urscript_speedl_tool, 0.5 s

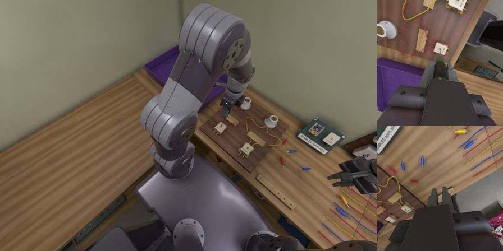R 523 577 93, 0 100 0, 31 0 -95, 14. L 170 575 389, 0 100 0, -60 0 -80, 31. Base. Camera 749, 0 88 48, 100 0 0

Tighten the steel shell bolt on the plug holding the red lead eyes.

speedl(in_tool([0.000, 0.000, 0.000, 0.00, 0.00, 0.00]), a=5) # right
rq_move(217) # right
speedl(in_tool([0.003, 0.003, 0.000, 0.00, 0.00, -2.19]), a=5) # left
rq_move(199) # left
set_base([0.000, 0.000, 0.000])
